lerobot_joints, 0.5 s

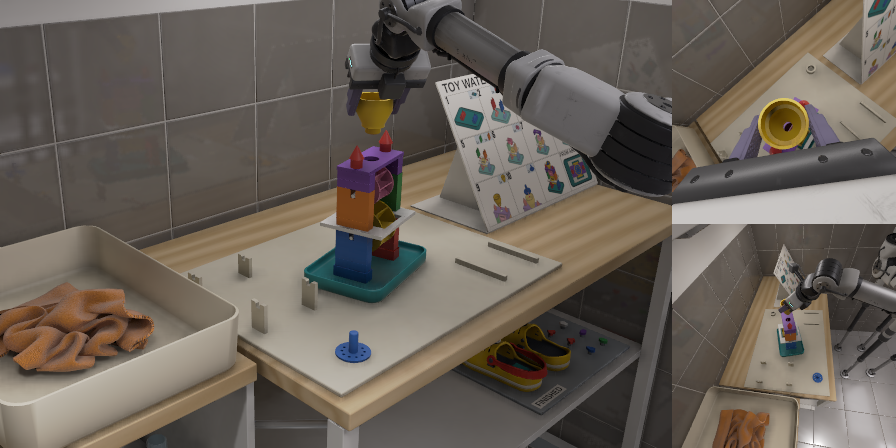R joints -92 95 72 106 65 68 23, 720 206 290, 51 -40 -76, -62 -78 0, 57. Torso joints 638. Base. Camera 28 1183 590, 57 -73 -38, -78 -62 2
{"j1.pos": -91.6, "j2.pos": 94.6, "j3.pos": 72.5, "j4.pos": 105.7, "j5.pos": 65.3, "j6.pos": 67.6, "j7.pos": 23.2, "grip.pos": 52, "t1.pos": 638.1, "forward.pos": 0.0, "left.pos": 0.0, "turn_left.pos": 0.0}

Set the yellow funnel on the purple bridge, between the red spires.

{"j1.pos": -92.5, "j2.pos": 91.3, "j3.pos": 76.1, "j4.pos": 107.9, "j5.pos": 68.5, "j6.pos": 64.6, "j7.pos": 24.0, "grip.pos": 47, "t1.pos": 638.2, "forward.pos": 0.0, "left.pos": 0.1, "turn_left.pos": 0.0}
